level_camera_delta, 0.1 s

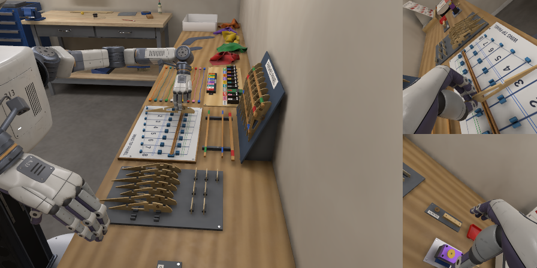R -218 383 328, 0 100 -1, 100 0 -7, 96, tips 15 -12 123, 21 106 124, 4 106 125, -13 107 122, -28 104 102. L -91 570 1112, 0 100 -5, 7 5 100, 0, tips 15 -40 123, 24 -53 125, 6 -53 125, -10 -42 56, -22 -42 51. Base. Camera 646, 0 54 84, 100 -1 0

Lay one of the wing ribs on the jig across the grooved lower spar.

R500500500 L501520503500500500500t501489496i499506498m500505498r500500500l500500500 B500500500
